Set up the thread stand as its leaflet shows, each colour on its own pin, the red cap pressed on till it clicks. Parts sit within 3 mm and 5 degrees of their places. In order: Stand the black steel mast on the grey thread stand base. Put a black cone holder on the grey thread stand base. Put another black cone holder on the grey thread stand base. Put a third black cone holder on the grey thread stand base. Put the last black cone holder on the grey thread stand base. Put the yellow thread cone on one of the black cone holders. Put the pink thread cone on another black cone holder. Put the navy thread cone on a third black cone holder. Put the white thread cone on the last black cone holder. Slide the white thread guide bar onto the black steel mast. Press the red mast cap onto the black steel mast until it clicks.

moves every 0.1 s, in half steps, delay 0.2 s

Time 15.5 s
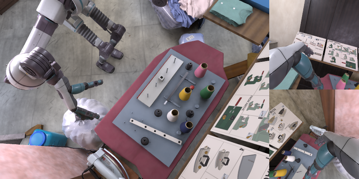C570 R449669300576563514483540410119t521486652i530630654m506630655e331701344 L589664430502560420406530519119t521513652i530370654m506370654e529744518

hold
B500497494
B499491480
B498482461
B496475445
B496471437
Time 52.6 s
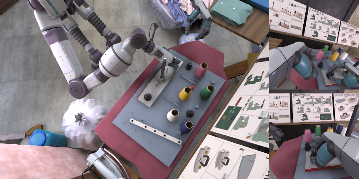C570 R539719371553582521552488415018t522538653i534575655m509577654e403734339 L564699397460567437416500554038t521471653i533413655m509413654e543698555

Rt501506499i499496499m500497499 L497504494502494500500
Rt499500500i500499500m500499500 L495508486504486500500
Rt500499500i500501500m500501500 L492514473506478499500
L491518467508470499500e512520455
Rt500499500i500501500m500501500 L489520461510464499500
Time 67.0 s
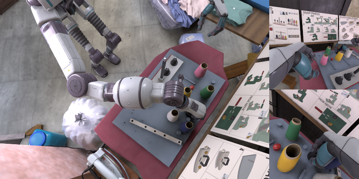C570 R555723297500600500591500457021t522534653i534575655m509575655e422694326 L577687395463581454422500563039t521472653i534412654m509413654e550693539

R500496500t500511498m500497499
R500482500t501511498i499494498
R498464502m499495499
R485446515i498493498m499495498
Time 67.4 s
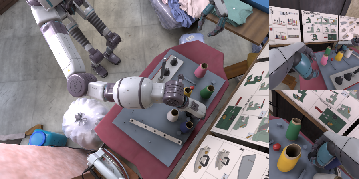C570 R555722297500600500591500457019t520536653i534574655m509577655e422694326 L577687395463581454422500563039t521472653i534412654m509413654e550693539

R468438527t503511497 L500500502
R450438544500498500500
R435440555t503513497i499492498m500495498e446490471
R428446562500498502500t502514496i499491497m500494498
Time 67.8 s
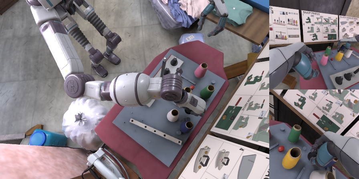C570 R550710302501600500591499458018t521536653i534574655m509576654e417692323 L577687395463581454422500563039t521472653i534412654m509413654e550693539

R424448564502498502500
R422458568
R420468569502498502500
R418482571
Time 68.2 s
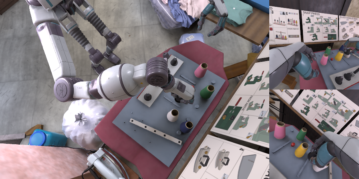C570 R535700315501600499591499459018t520537653i534573655m509576654e405691318 L577687395463581454422500563039t521472653i534412654m509413654e550693539

R418490571502496502500e441506485
R422500566
R433504556
R454512540
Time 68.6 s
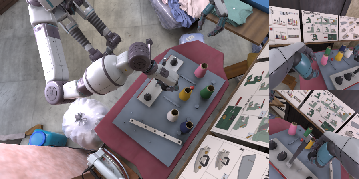C570 R519697329501600499592498460018t520537653i534573655m509576654e394693316 L577687395463581454422500563039t521472653i534412654m509413654e550693539

R474518526
R489520511
R496514504
R498508500
